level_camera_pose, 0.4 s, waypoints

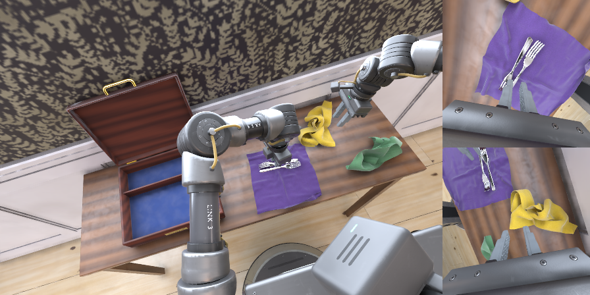R 310 742 504, -26 96 -7, -12 3 99, 30. L 82 821 394, 0 100 -1, 39 -1 -92, 15. Base. Camera 883, -13 86 49, 99 15 0
R578686376474596493488503599030 L521705349500600499539499408015 B500500500

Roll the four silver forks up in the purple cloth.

R576686376474596494488503599030 L514702350500600499571499430018
